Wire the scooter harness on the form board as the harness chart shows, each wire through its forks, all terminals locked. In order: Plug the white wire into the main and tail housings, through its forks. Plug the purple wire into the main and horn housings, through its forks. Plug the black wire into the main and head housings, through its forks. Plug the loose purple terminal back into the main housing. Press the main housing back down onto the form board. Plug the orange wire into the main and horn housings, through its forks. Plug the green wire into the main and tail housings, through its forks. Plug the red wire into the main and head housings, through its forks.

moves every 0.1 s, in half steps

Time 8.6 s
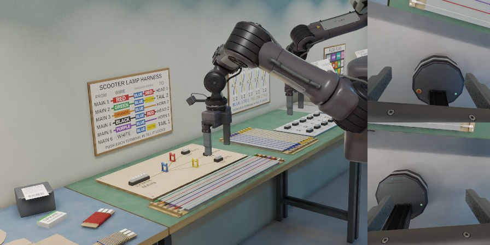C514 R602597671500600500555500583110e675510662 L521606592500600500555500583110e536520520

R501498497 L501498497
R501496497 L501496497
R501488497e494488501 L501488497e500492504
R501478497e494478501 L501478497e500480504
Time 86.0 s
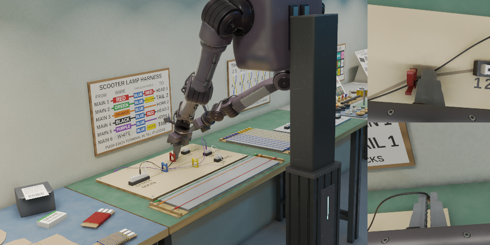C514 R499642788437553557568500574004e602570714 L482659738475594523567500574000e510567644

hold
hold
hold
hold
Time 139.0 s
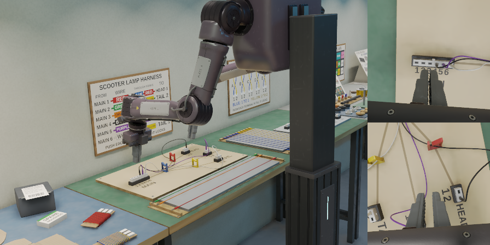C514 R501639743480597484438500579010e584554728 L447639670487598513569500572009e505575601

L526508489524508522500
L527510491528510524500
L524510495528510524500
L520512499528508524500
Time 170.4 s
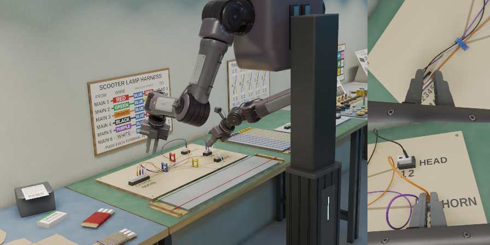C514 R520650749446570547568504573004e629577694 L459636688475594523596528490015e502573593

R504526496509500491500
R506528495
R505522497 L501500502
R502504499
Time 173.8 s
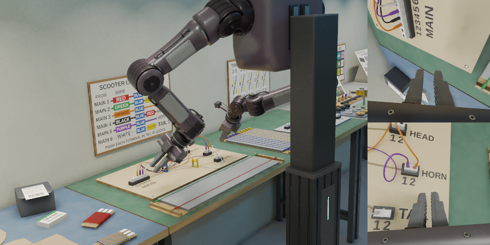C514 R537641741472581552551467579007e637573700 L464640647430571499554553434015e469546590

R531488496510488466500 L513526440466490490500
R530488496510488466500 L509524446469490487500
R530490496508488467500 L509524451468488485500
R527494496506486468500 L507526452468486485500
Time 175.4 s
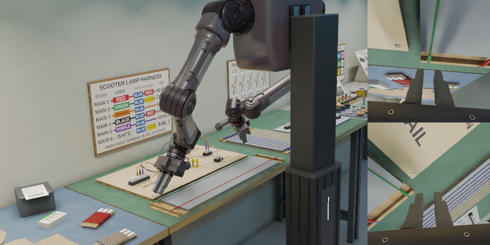C514 R561643738526580555461457581015e626566722 L468652622452571448574500432015e492562578

R526518494490482471500
R525518496489484470500
R525518496489482470500
R526518494490482471500
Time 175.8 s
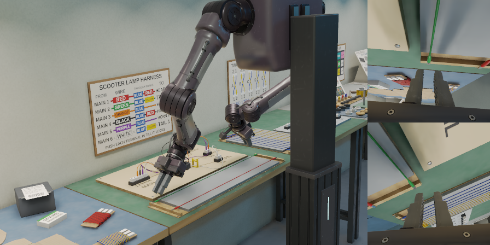C514 R566648737537577552442475577015e625568719 L468653622452571448574500432015e492562578

R527518496490482471500
R525518496488482470500
R521514496490486476500
R518512496493488481500
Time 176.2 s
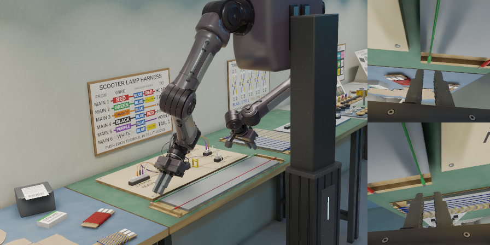C514 R571652736546572552429495570015e624569717 L468653622452571448574500432015e492562578

R512506496496492488500
R505502497 L502498499
hold
hold
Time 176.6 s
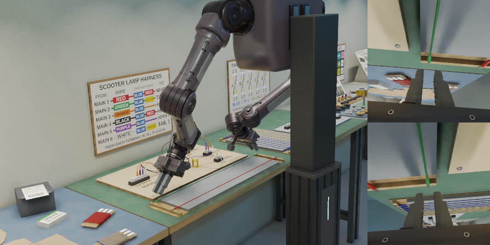C514 R572653736548571552426500568015e623569717 L468653622452571448574500432015e492562578

R502514499 L502514499
R502528499 L500528500
R502530499 L500530500
R502524499500500500500 L502524499
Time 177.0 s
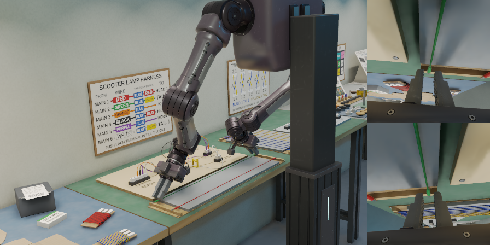C514 R572658736548570552426500568015e621571715 L467658622452571448574500432015e494564580

R502516499 L504516498
R502510499 L503510501
hold
R500500500
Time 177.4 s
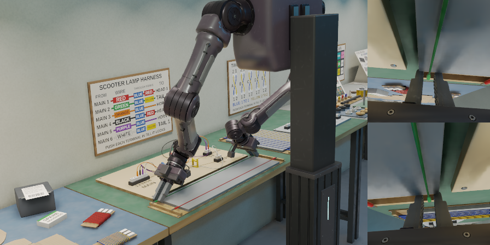C514 R572660736548570552426500568015e620572713 L467660622452571448574500432015e495566581

R500498500500500500485 L502498499500500500485
hold
hold
hold
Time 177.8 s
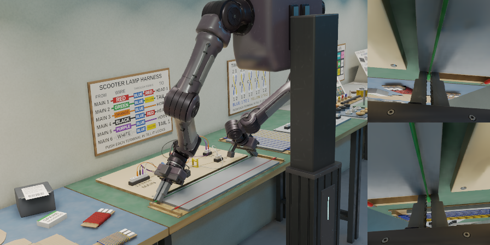C514 R572660736548570552426500568005e620572713 L467660622452571448574500432005e495566581

hold
hold
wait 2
R502486499 L502484499
R502470499499500503500 L503468501501500502500
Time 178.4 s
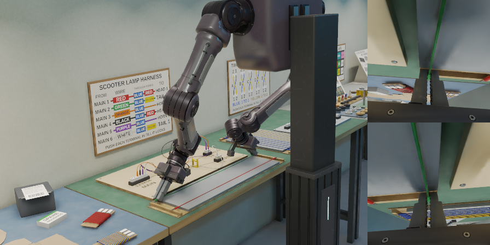C514 R572658736548571552426500568004e621571714 L467658622452571448574500432004e494565580

R499458503502502508500 L501458506508498503500
R495456507504504516500 L498454510516496505500
R490460512506506526500 L492458515524494508500
R489466514507508532500 L489466519529494510500
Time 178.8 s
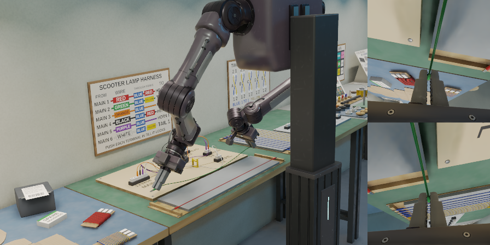C514 R570649738538576553430486570004e627568719 L466649625451576457576513436004e491560575

R487470515508508534500 L489470519530492512500
R487472515508508534500 L490472521530492512500
R487474518506508535500 L488474521532492511500
R487476518506508535500 L488476521533492513500
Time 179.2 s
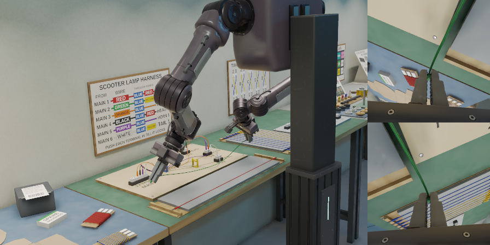C514 R567643742521581555441466573004e635564722 L463643630446580473577534446004e489555569

R486476516508508534500 L489476519533494513500
R486476516508508534500 L490474521532494511500
R486476516506510535500 L488476521531492509500
R486478516506510535500 L488478521531490509500
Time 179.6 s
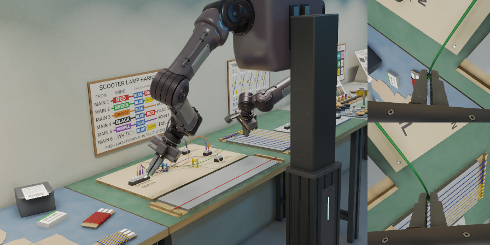C514 R563638745504581558458448575004e641560723 L460638635441580489577551462004e487551566

R487480518506510535500e527498487 L488480521533490508500
R485480519504510534500e530502479 L487480522533490508500
R484482517502512535500 L487482522534488505500
R483482520502514535500 L487484524533486504500
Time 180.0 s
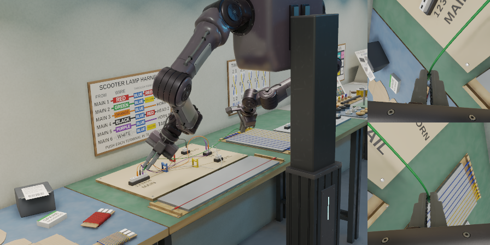C514 R559634750488579561480438576004e647560720 L457634640438578504577562483004e489549562

R485484519498514532500 L490488525534486501500e528508484
R482486518496514533500 L487490527533486499500
R482488518495514531500 L488492526532486497500
R482488518495516530500 L487492527531484496500
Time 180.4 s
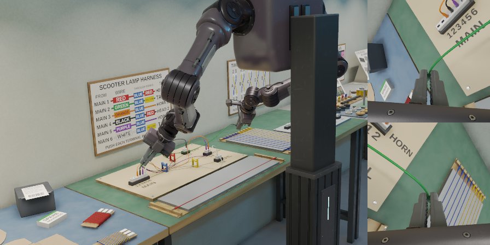C514 R555631754476576561504438579004e651560715 L454632646437576516578562508004e494551559

R480490519493516530500 L487494527532484493500
R481492521490516529500 L487498524531484491500
R483494520489516528500 L488500526530484489500
R482496518488516526500 L488500526530484488500
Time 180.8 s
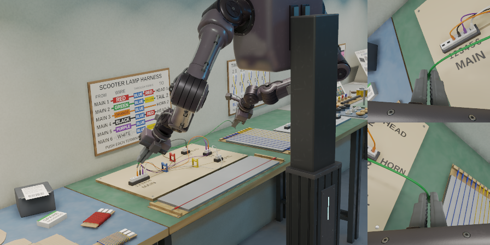C514 R551630759467574559527448581004e653563710 L451632652440576526580552531004e501553558

R482498518486516525500 L490502525529484486500
R481498516485516523500 L488504526529484486500
R484498517485514523500 L488506526528484484500
R484500517485514523500 L488506526530484483500
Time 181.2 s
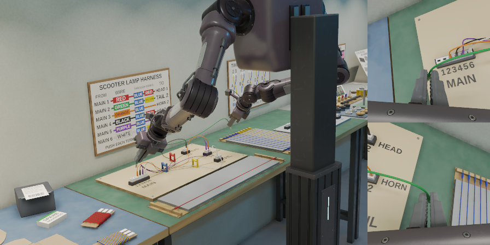C514 R547630763460574554545464582004e651566705 L448634658445576535579533551004e507558559

R482500518485516523500 L488504526530484483500
R482500518485516523500 L488504526528484484500
R482498518483516524500 L488506526528484484500
R482500518483516524500 L488508526528484484500
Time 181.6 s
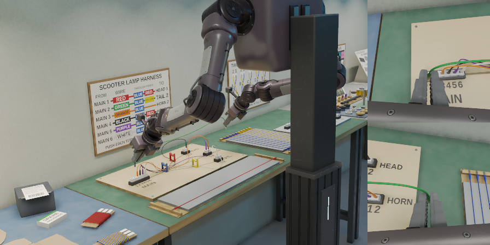C514 R542630767454573550560484579004e647569700 L445635664450574545575511566004e512563563

R482504518485516523500 L489508528528484484500
R483508515486514521500 L490514525526484485500
R487516511490510516500 L493526517519490488500
R495526507496506509500 L497532508511494495500
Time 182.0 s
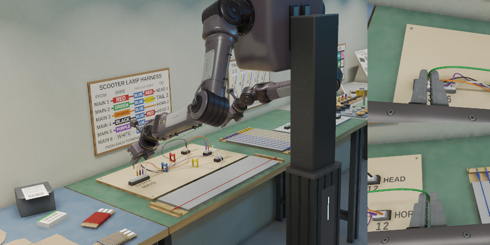C514 R539633770449571548568498574004e642572697 L443639669452571552568493573004e515567569

R500528500 L501532502
R502522499 L502526499
hold
R502502499 L502502499
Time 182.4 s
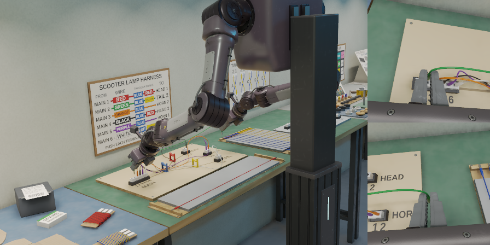C514 R538637770448571548568500573004e640573697 L443644669452570553568491573004e515569571

hold
hold
R501498497
hold
hold
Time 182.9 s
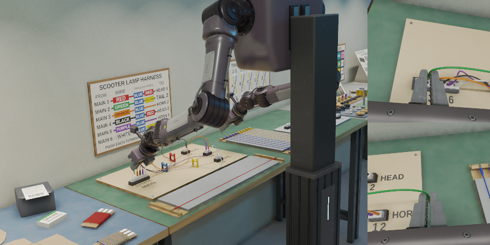C514 R538637770448571548568500573004e640573697 L443645669452570553568491573004e515569572

L501506497502500499500
L501514497503500496500
L501514497503500496500
L501510497
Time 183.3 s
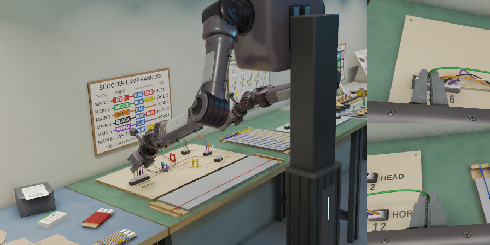C514 R538638770448571548568500573004e640573697 L443647669453570554567489573004e515570572

L502510499
L502510499
L504510498496500504500
L504512500491500509500
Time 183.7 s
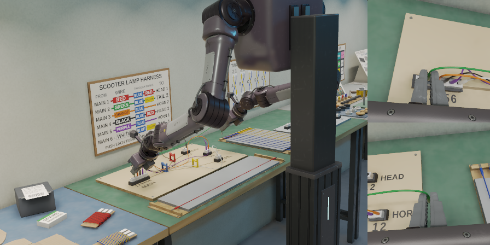C514 R539637770448571548568500573004e640573697 L443649669452570553568490573004e515570573

L506522499487500511500
L508528498488500508500
L507528496
L505522497
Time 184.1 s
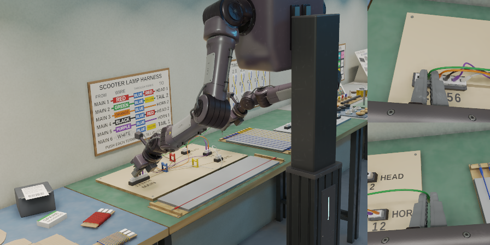C514 R539637770448571548568500573004e640573697 L443651669447569549568500574004e516571576

L503506496
L501496497500502496500
hold
L502494499
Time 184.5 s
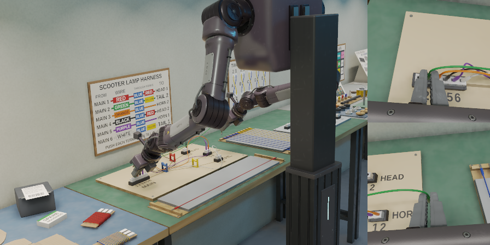C514 R538638770448571548568500573004e640573697 L443651669449571549568498573004e516571575

L502494499500498500500
hold
hold
L502498499
L502498499499500503510
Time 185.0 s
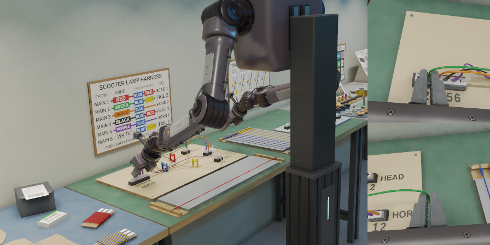C514 R538637770448571548568500573004e641573697 L443651670449571549568498574004e516571575

L501500497497500504504
L499500498
hold
hold
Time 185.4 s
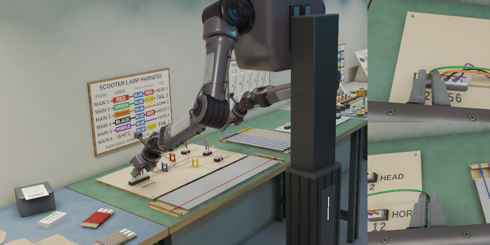C514 R539638770448571548568500573004e640573697 L443651669448571547567500574014e516571575

hold
hold
hold
hold
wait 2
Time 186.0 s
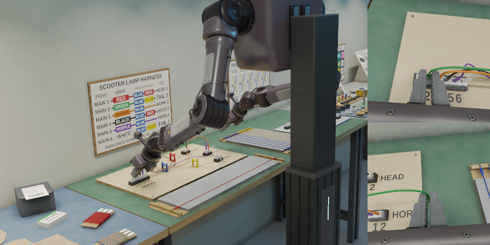C514 R538637770448571548568500573004e640573697 L443651669448571548568500574007e516571575

L504498496
L507500492
L509500491
L509498491
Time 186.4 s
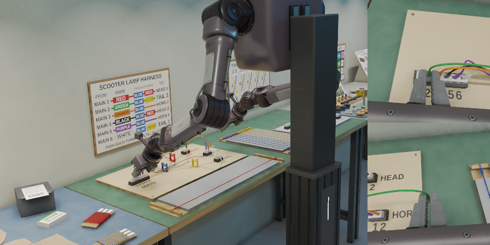C514 R538638770448571548568500573004e640573697 L444652668448571548568500574007e516571574

L509498491
L511496490
L516486488e500488482
L522472487499500498500e503484474
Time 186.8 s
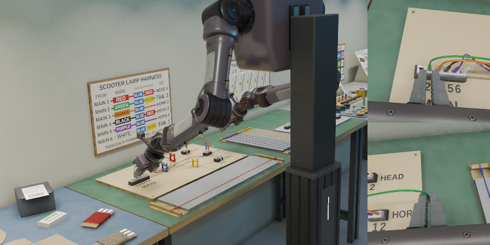C514 R538638770448571548568500573004e640573697 L446650666448571548568500574007e517569572

L532460502493500490500
L544452525485500483500
R503500501 L549454549478500478500
R504504503 L550462569476500474493
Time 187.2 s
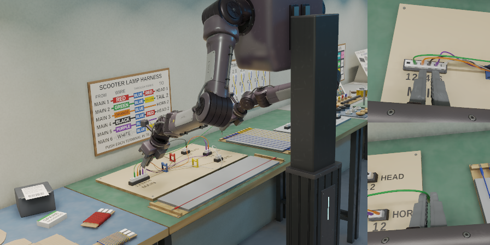C514 R539638770448571549568499573004e640573697 L455641671457581540568500574007e518569572

R505508506 L548476583477500476500
R508512507 L547492590479502477500
R507514505 L543506586484500481500
R505514502 L537518573487500487500
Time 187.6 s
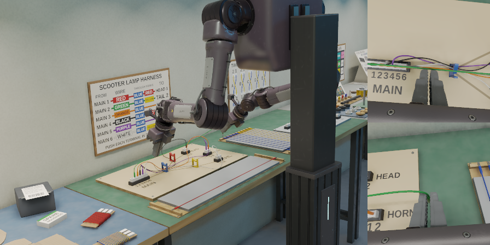C514 R540641772449571548568500573004e640573698 L465639690471592526568500574000e516577593

R499512494 L523534542492500493500
R494508487 L509546513498500496500
R490506485 L501554497
R488506486500500500500 L500550496
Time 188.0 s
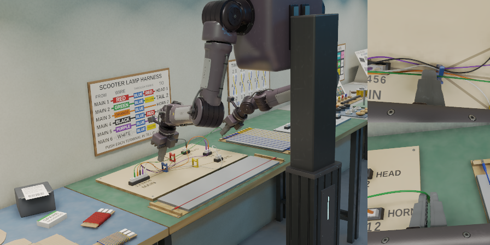C514 R538643770448571548568500573004e639574697 L468649696475594523568500574000e514578601

R489504487 L504536494
R491502487 L510524493
R491500487 L511518490
R491498487 L509514491
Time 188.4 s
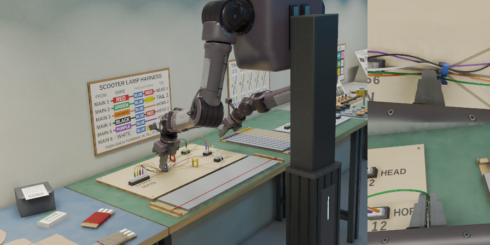C514 R536644768448571548568500573004e637574696 L469656694475594523568500574000e514578601

R491494487 L504514494
R491490487 L498514501
R496476493 L489508510
R505460497 L487502513
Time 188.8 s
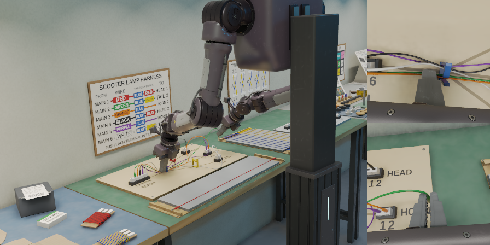C514 R534641766448571548568500573004e637575695 L468659695475594523568500574000e514578602

R518442482496500497500 L489500510
R526430458495500494500 L492498506
R533430437494500492500e548484485 L498498501
R540438422490500489500
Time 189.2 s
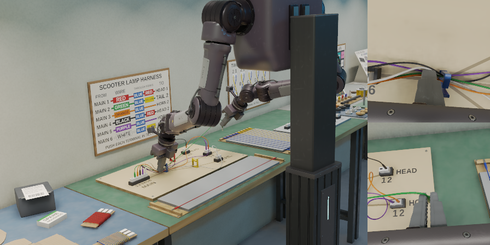C514 R539627758451574546568500573004e646572692 L467659697475594523568500574000e513578604

R547456414488500488500
R553476409487500487500
R558498406488500486500 L499496498
R558516411488500486500 L499490498
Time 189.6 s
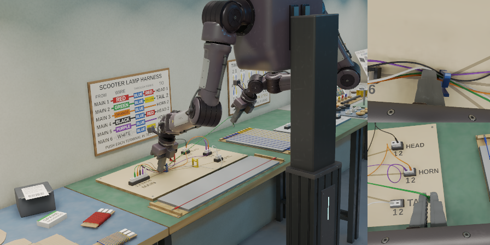C514 R551622738459583538568500573004e658566686 L467658697475594523568500573000e513578604

R545542437490500489500 L501474497
R529562468495500494500 L504458496
R519570488 L518450500
R513566496 L537450506
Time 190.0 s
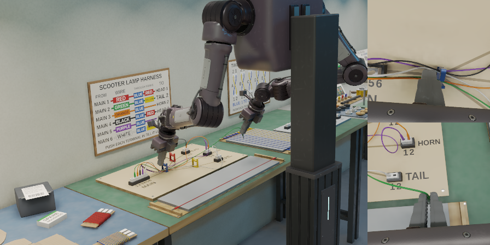C514 R558634730463586534568500573004e662564684 L468650697475594523568500574000e514578602

R508548498 L566464516
R504528500 L589478527
R503514501 L600488531
R502508499 L598494532
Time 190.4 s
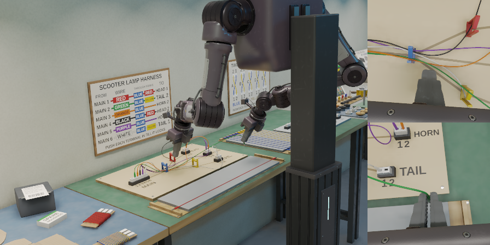C514 R559641730463586534568500573004e660564684 L486645702475594523568500574000e515578601

R498506496 L579508523e488498521
R496502496 L555524515
R494500496 L526538507
R494500496 L510542502
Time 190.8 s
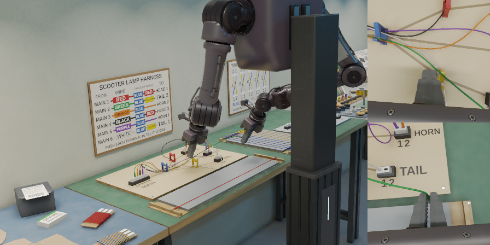C514 R558642730463586534568500573004e659565684 L499650706475594523568500574000e513578605

R493500495 L505538493
R493498495 L510528488
R493498495 L514516484
R493498495 L516508483
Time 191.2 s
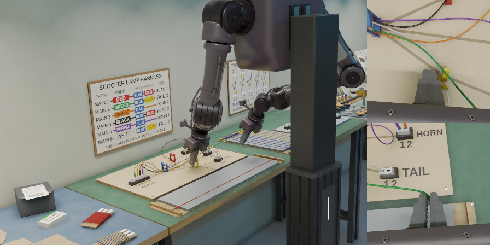C514 R557643729463586534568500573004e658566684 L501656704475594523568500574000e514578605

R496498496 L512506488
R496498497 L505508493
R492500502 L498508501
R487500504501500502500 L491506509
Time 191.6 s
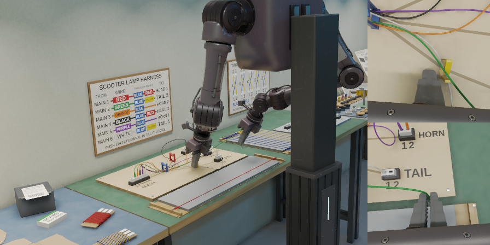C514 R555643729463586534568500573004e657567684 L502658703475594523568500574000e515578605

R482498509502500504500 L481502516
R479498512504500503500 L478500518
R486498507 L486498512
hold
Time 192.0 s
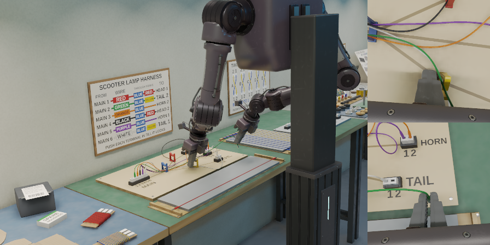C514 R551643731462585536568500573004e654568685 L498659707475594523568500574000e515578608

hold
hold
hold
hold
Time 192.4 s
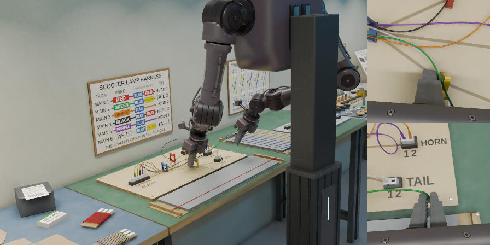C514 R551642731462585536568500573004e654568685 L498659707475594523568500574000e515578608

R497500499 L497500499
hold
hold
hold
